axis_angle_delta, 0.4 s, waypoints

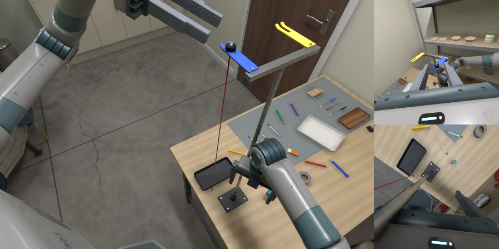R 540 -267 257, 0 0 -100, 0 -100 0, 128. L 542 -75 818, 9 -93 -34, -99 -10 0, 50. Camera 191 -260 1035, 49 35 -79, 54 -84 -4

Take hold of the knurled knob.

right position: 0.0 0.0 0.0; rotation: -0.52 -0.85 0.04 0.1
left position: 0.2 -2.3 -1.1; gripper: 4.7
